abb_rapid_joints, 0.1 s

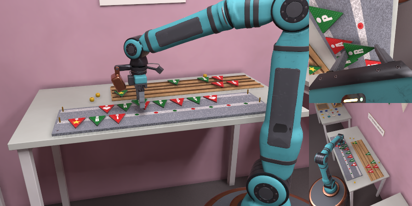R joints -39 -5 115 -1 70 -39, 474 329 65, 0 -1 -100, -98 22 0, 82. Camera -554 694 499, 86 -36 -38, -39 -92 -3
MoveAbsJ [-38.7,-4.7,114.8,-0.5,69.9,-38.5], vmax, fine, tool0;
g_MoveTo 81.9;

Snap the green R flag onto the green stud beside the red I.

MoveAbsJ [-43.3,-5.2,116.8,-0.3,68.5,-33.8], vmax, fine, tool0;
g_MoveTo 72.0;
